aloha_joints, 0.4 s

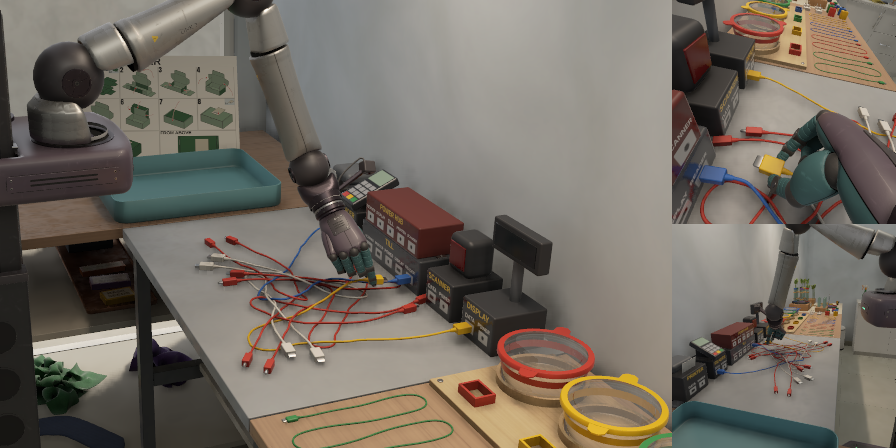R joints -3 67 -9 95 96 -33 9, 566 -168 49, 41 -10 -91, -22 -98 0, 9, tips 15 29 125, 16 61 126, 7 45 64, -10 43 56, -22 42 51. Torso joints 810. Base. Camera -226 -1654 799, 41 84 -36, 91 -42 4
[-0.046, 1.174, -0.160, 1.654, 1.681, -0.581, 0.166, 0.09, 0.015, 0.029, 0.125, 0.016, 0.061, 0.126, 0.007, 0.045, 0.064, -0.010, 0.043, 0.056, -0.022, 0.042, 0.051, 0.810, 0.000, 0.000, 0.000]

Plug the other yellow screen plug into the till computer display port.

[-0.122, 1.219, -0.126, 1.583, 1.630, -0.590, 0.139, 0.00, 0.016, 0.039, 0.122, 0.017, 0.051, 0.123, 0.007, 0.045, 0.064, -0.010, 0.042, 0.056, -0.022, 0.042, 0.051, 0.810, 0.000, 0.000, 0.000]
